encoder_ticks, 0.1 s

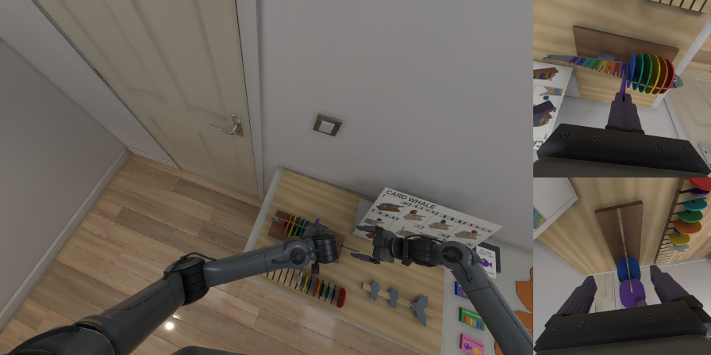R joints -6 55 -18 90 -58 2 8, 348 -323 223, 15 60 -79, -97 24 0, 94. L joints 19 -3 -71 83 -3 -82 61, 355 -156 248, 33 -8 -94, 25 97 1, 3. Torso joints 772. Base. Camera 218 8 1041, 39 5 -92, 13 -99 0
1976,2669,1844,3074,1384,2076,2135,94,2269,2017,1242,2996,2009,1119,2739,3,772,0,0,2048

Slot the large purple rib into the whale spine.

1976,2670,1844,3074,1384,2076,2135,94,2269,2017,1237,2976,2013,1143,2740,0,772,0,0,2048
